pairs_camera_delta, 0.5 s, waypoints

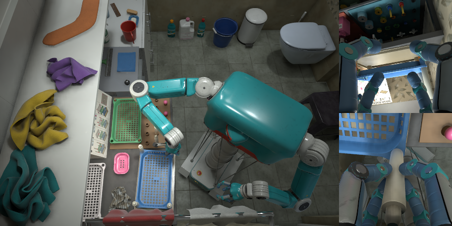R 14 201 1178, -3 43 90, 68 -66 33, 17, tips 0 -15 123, 15 0 122, 0 15 123, -15 0 122. L 269 412 1127, -66 31 69, 39 92 -4, 50, tips 0 32 123, 32 0 123, 0 -32 123, -32 0 123. Base. Camera 1316, 1 -42 -91

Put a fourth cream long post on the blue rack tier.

R: position x=+0 y=+3 z=+8 grip=-15 thumb thumb_x=+0 thumb_y=+10 thumb_z=-5 index index_x=-15 index_y=+0 index_z=-8 middle middle_x=+0 middle_y=-16 middle_z=-8 ring ring_x=+14 ring_y=+0 ring_z=-7 | L: position x=+0 y=+0 z=+0 rotation rx=-0.1 ry=+0.0 rz=+0.0 grip=+1 thumb thumb_x=+0 thumb_y=+0 thumb_z=+0 index index_x=+0 index_y=+0 index_z=+0 middle middle_x=+0 middle_y=-1 middle_z=+0 ring ring_x=+1 ring_y=+0 ring_z=+0 | base forward=+0 left=+0 turn_left=+0.0
